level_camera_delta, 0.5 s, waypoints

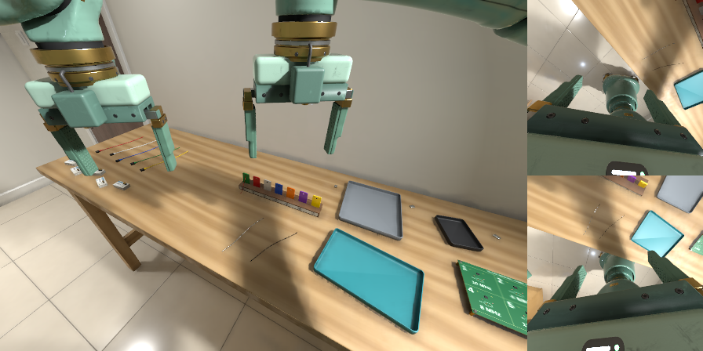R 44 145 270, 0 100 0, 99 0 10, 110. L -206 167 254, 0 100 0, 99 0 10, 110. Base. Camera 442, 0 60 80, 100 0 0

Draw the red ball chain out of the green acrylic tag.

R500500499500500500500 L500500499500500500500 B544513557
